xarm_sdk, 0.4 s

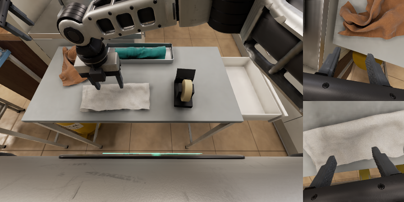R 360 147 889, 0 -1 -100, 7 -100 1, 70. L 526 431 982, 31 -7 -95, -95 0 -31, 50. Base. Head 0 62. Camera 104 0 1252, 47 0 -88, 0 -100 0
right.set_servo_cartesian([360.0, 147.4, 888.6, 179.7, 0.1, 4.2])
right.set_gripper_position(542)
left.set_servo_cartesian([526.4, 431.1, 982.1, -161.9, -3.8, -91.0])
left.set_gripper_position(386)
base.move(0.0, 0.0, 0.0)
head.move(0.1, 62.0)

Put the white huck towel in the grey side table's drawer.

right.set_servo_cartesian([360.3, 145.2, 853.5, 179.7, 0.1, 3.6])
left.set_servo_cartesian([526.1, 430.8, 982.2, -161.9, -3.8, -91.0])
head.move(0.3, 61.9)
